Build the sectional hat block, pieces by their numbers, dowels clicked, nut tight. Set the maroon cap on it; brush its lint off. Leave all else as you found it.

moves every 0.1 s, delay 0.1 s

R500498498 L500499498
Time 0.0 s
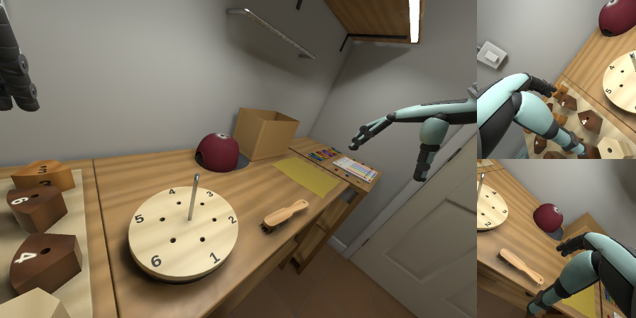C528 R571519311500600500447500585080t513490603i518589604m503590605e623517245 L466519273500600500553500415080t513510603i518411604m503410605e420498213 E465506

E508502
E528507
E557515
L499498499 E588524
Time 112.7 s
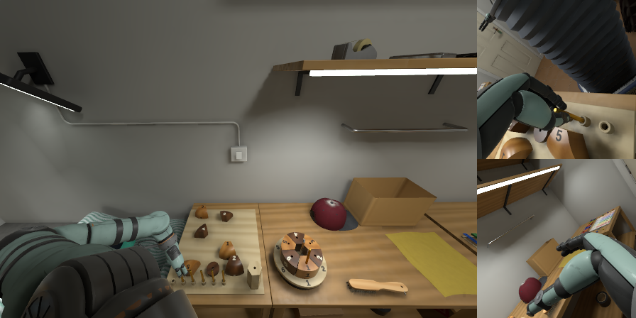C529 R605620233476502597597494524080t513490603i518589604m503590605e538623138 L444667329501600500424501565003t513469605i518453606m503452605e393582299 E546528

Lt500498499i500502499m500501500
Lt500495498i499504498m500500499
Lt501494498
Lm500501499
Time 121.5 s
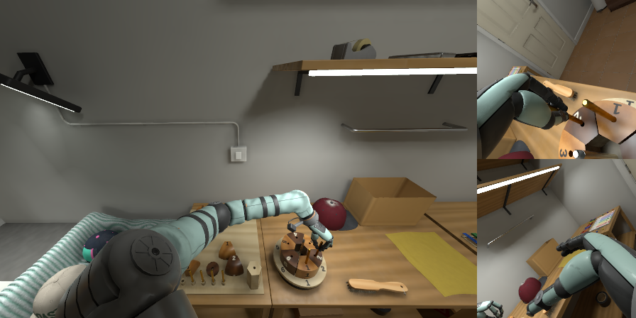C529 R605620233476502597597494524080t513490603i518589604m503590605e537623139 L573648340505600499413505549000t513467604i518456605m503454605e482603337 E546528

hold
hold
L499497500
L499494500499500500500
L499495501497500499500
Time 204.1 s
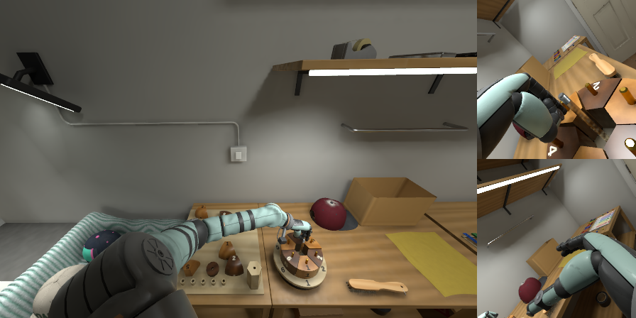C529 R605620233476502597597494524080t513490603i518589604m503590605e537623138 L568657354534594494406533488000t518463568i514460605m505464563e463615330 E546528

L499508499
L499506500
L499506500
L500507499
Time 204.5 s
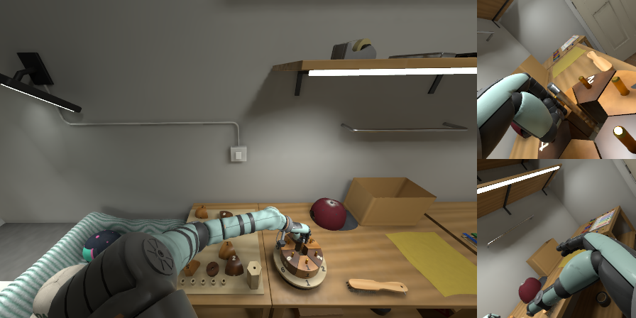C529 R605620233476502597597494524080t513490603i518589604m503590605e537623139 L568660354534594494407534488000t518463568i515462604m505464563e464616330 E546528

L500507500
Li499497501
hold
Li499497501
L500505500i499496501
L500495500
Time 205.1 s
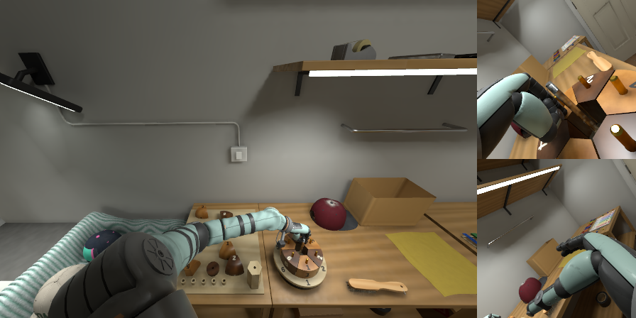C529 R605620233476502597597494524080t513490603i518589604m503590605e538623139 L568660354535594494407534488000t518463568i515462604m505464563e465616330 E546528

L500482500500500500500i499496501
L500464500
L499454499i500498501
L498458499
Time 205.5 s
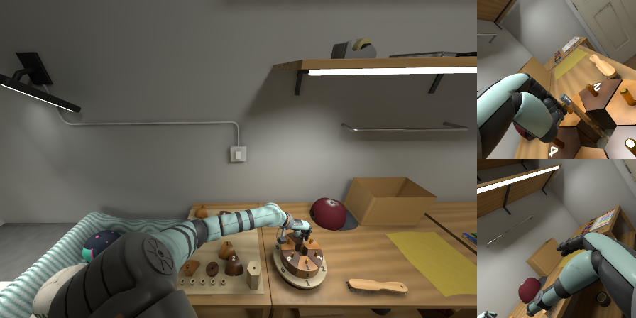C529 R605620232476502597597494525080t513490603i518589604m503590605e537622138 L567653353535594494407534488000t518463568i515460604m505464563e462614331 E546528

L499470499i500499500
L500484499
L500494500i500501500
Li500501500
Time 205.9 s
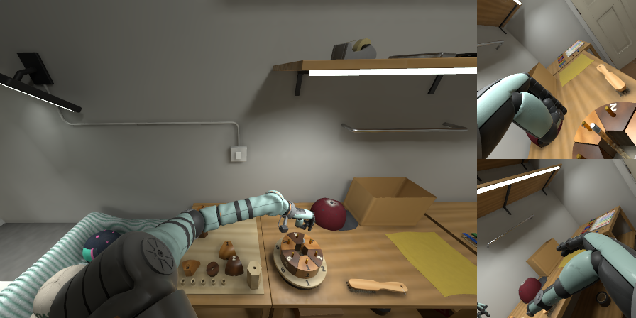C529 R605620233476502597597494525080t513490603i518589604m503590605e537623138 L568640354535594495407534488000t518463568i515460605m505464563e461609335 E546528

Li500501500
Li499500500
Lt499500506i499493502m500500503
Lt498507524i499476504m499496518
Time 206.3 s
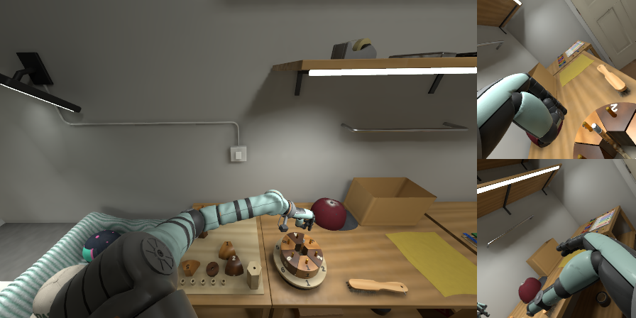C529 R605620233476502597597494524080t513490603i518589604m503590605e537623138 L567640354535594494407534488000t518463568i514460605m505464563e460609335 E546528

Lt496527536i501462502m498477536
Lt496542530i503464499m498456538
Lt497542515i504471496m499452525
Lt498526502m500465509
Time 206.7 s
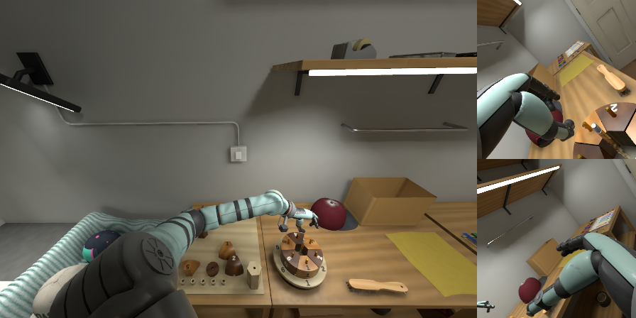C529 R605620233476502597597494525080t513490603i518589604m503590605e537623138 L567640354535594494407534488048t514491604i515424608m503437602e460609335 E546528

Lt499513498i502490497m500482501
hold
hold
L486502500499494500500t500493501i500503500m500504499
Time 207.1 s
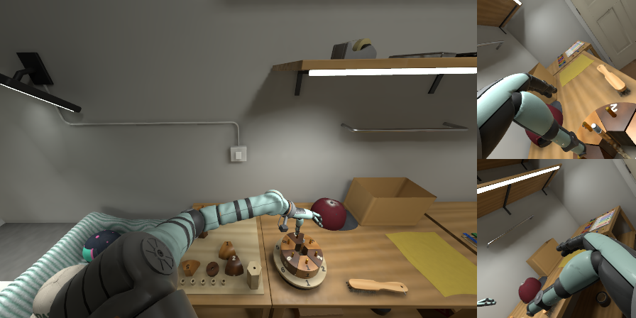C529 R605620233476502597597494525080t513490603i518589604m503590605e537623138 L567640354535594494407534488080t513510603i518413605m503411606e460609335 E546528

L471507500497486501500t500490501i500504500m500510499
L455512501495478501500t500492501i500503500m500510500e460520476
L443515501494472501500t500496500i500500499m500506500e454527462
L437517501494469501500i500497498
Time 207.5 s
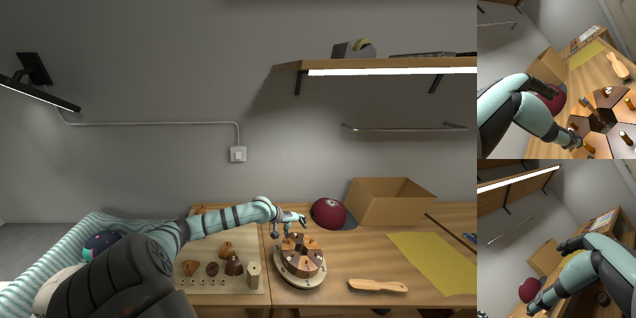C529 R605620233476502597597494525080t513490603i518589604m503590605e537622138 L552644354534594498413531463069t513502605i517421607m503420605e449613330 E546528

L436518502494468500500t500499500i500497498
L436519502494467499500t500497500i500494498m500501500
L436519502493467499500t500495501i500495499m500502500
L436519502494468498500t499500500i501497498m500500501
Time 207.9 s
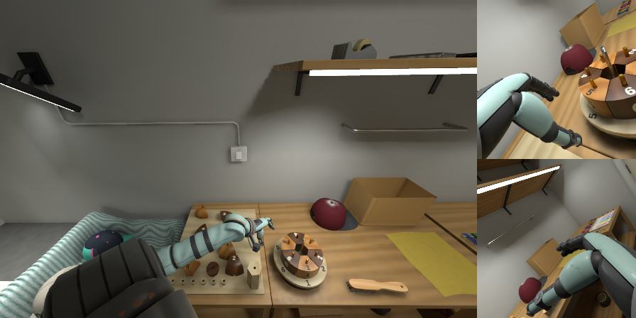C529 R605620233476502597597494525080t513490603i518589604m503590605e537623138 L524652356535594505442526423066t513500604i517420607m503421605e431624307 E546528

L437519502495468498500t500502500m500499500
L438520502495468497500m500499500
L441520502495469496500t500501500
L455520501497477497500i500503500
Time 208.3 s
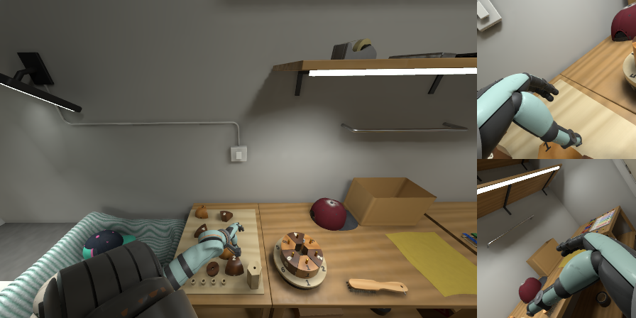C529 R605620233476502597597494525080t513490603i518589604m503590605e537623139 L497661357535592514486520403068t513500605i518418605m503421605e424629281 E546528

L472519501498485499500i500503500
L487512501
L497503501500498500500
hold
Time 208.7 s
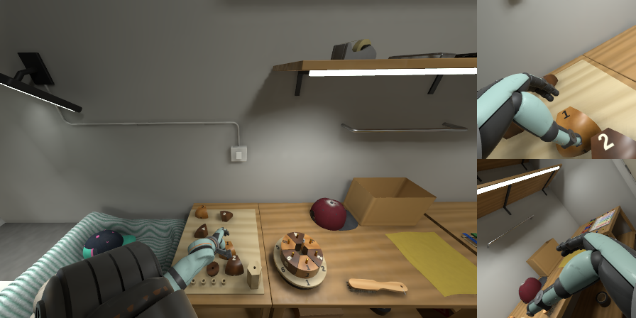C529 R605620233476502597597494524080t513490603i518589604m503590605e537623139 L486667358535592518505518402066t513500605i518421605m503421605e426630269 E546528

L501500500
L501501500
L501509500499500501500
L501518500499499501500
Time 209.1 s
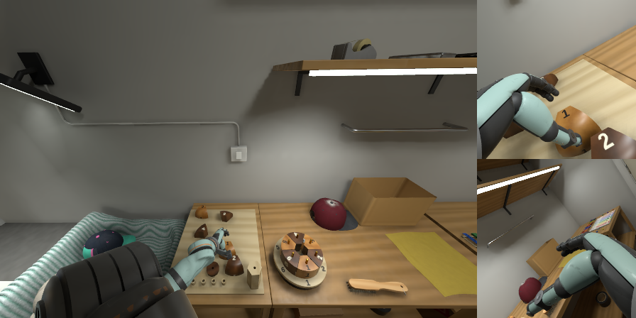C529 R605620233476502597597494524080t513490603i518589604m503590605e537623139 L486668358534592519505518402066t513500605i518421605m503421605e426631268 E546528

L501524500
L501527500
L501522500
L500513500
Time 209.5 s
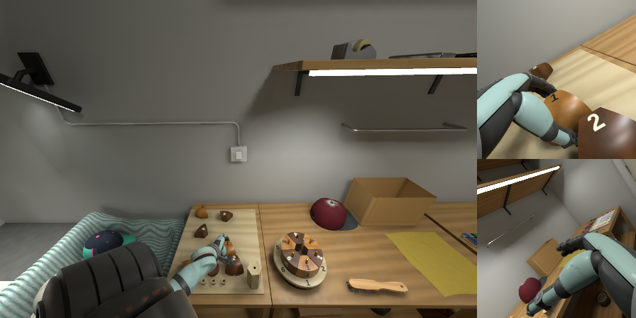C529 R605620233476502597597494524080t513490603i518589604m503590605e537623139 L486679358534592518506517402066t513500605i518421605m503421605e429632267 E546528

L500505500
L500501500
hold
Lt500499500i500504500m500503500
Lt500496500i500506500m500505500
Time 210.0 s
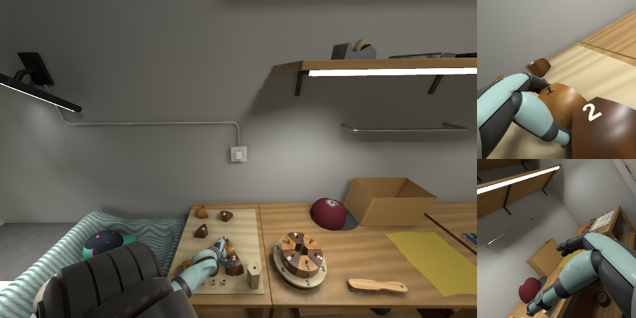C529 R605620233476502597597494524080t513490603i518589604m503590605e537623139 L486682358534592518506517402066t513500605i518421605m503421605e430633267 E546528

Lm500505500
Li500506500m500505500
Lt500496500i500500501m500505500
Li500499500m500505500
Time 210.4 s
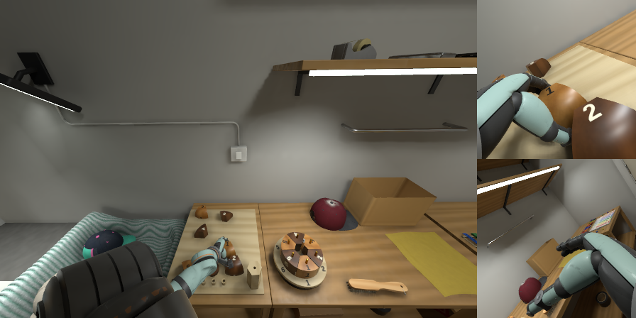C529 R605620233476502597597494524080t513490603i518589604m503590605e537623139 L486682358534592518506517402056t513496605i518428605m503427605e430633267 E546528

Lt500496500m500505500
Lt500501500m500501500
Lt500492500i500505500m500502499
Lt500483499i499510500m500505499
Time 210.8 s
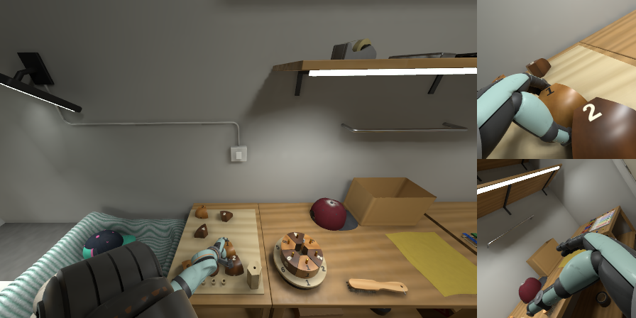C529 R605620233476502597597494524080t513490603i518589604m503590605e537623139 L486682358534592518506517402055t513496605i518426605m503429605e430633267 E546528

Lt501477498i499514500m500507499
Lm500508499
Lt501477497i500513499m500510499
hold
